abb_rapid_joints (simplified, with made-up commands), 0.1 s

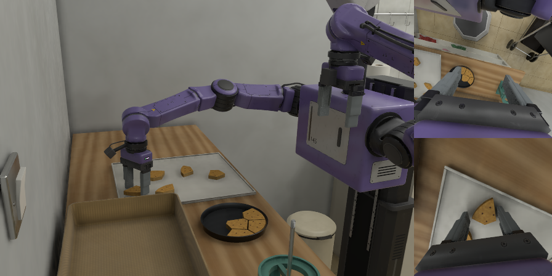R joints 100 12 61 39 89 94 -37, 681 -178 28, 3 2 -100, 52 -86 0, 63. L joints 157 61 79 125 90 141 -164, 260 200 318, 0 0 -100, 0 100 0, 94. Torso joints 686. Base. Camera 866 954 566, -33 -89 -32, -94 34 1
T_ROB_R: MoveAbsJ [99.6,12.4,60.9,39.2,89.0,94.3,-37.3], v10, fine, tool0;
T_ROB_R: g_MoveTo 62.6;
T_ROB_L: MoveAbsJ [156.6,60.6,79.1,124.5,90.5,140.6,-163.7], v10, fine, tool0;
T_ROB_L: g_MoveTo 94.0;
Set_torso [686.4];
Set_base [0.0,0.0,0.0];

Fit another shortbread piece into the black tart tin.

T_ROB_R: MoveAbsJ [99.5,12.4,60.9,39.1,89.0,94.3,-37.3], v10, fine, tool0;
T_ROB_R: g_MoveTo 59.6;
